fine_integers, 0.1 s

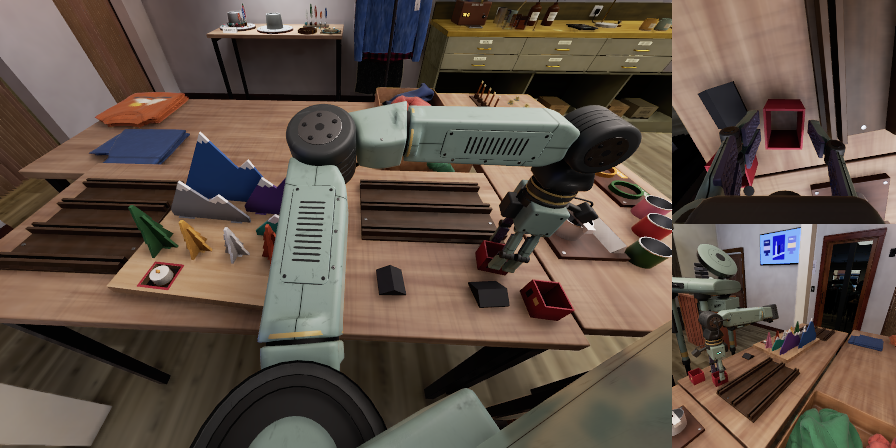R 378 -467 901, 0 0 -100, 78 -62 0, 61. Base. Camera 229 -31 1309, 63 -27 -73, -39 -92 0
37761,-46744,90105,28311,13608,-35,6134,0,0,0

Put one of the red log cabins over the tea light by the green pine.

37785,-46746,89609,28314,13613,-36,3632,-3,4,1
